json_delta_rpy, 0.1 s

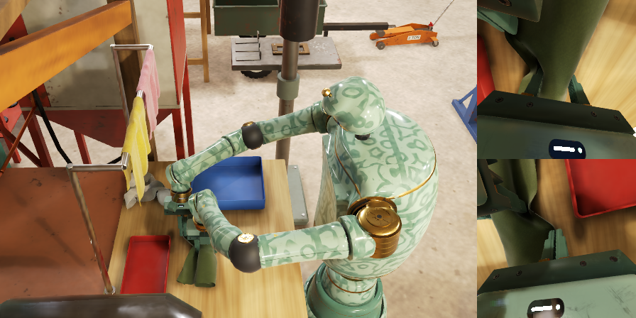R 578 -36 17, -1 37 -93, 100 0 -1, 2. L 498 31 13, 0 0 -100, -100 0 0, 45. Base. Camera 403 972 1235, -1 -75 -66, -100 1 0

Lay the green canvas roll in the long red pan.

{"right": {"position": {"x": -0.8, "y": 0.1, "z": 0.0}, "grip": 0.11}, "left": {"grip": 0.33}}
